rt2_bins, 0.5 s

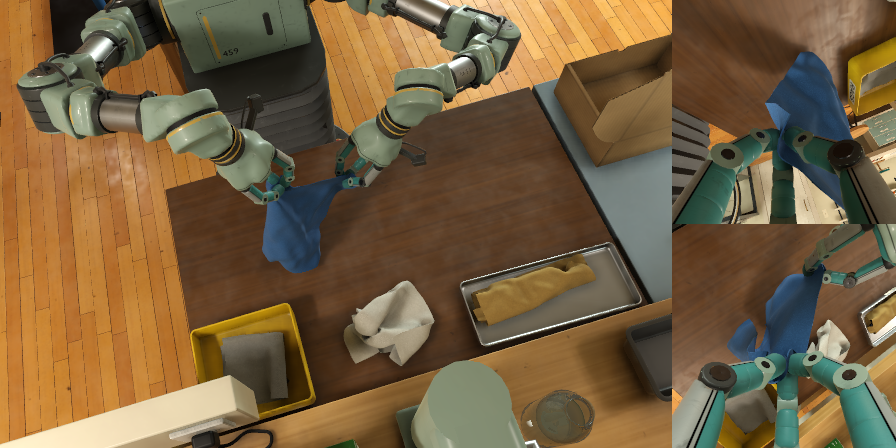R 520 -14 1131, -3 33 -94, 87 47 14, 2, tips 0 -7 145, 7 7 146, -6 7 146. L 477 114 1007, 4 -58 -82, 100 8 -1, 0, tips 0 9 148, 6 -6 148, -5 -4 148. Base. Camera 1003 17 1953, -42 5 -91, 27 96 -7

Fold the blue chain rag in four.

0 135 140 123 128 124 137 255 128 128 128 128 128 128 128 128 128 123 149 142 155 131 152 191 128 128 128 128 128 128 128 128 128 128 128 128
